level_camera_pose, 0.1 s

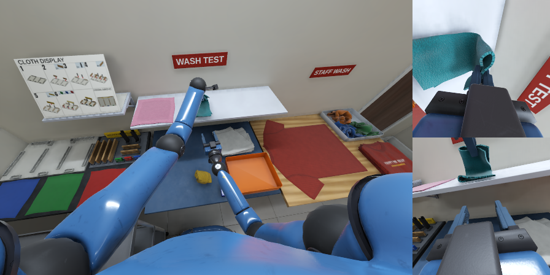R 13 649 525, -24 -4 97, 97 0 24, 62. L -39 508 731, -1 71 71, -1 -71 71, 7. Base. Head -6 52. Camera 1761, 0 79 62, 100 0 0
R503662381476496597597500524062 L490627433499571571499429571007 B500500500 E500500

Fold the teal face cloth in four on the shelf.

L490628432499571571499429571000
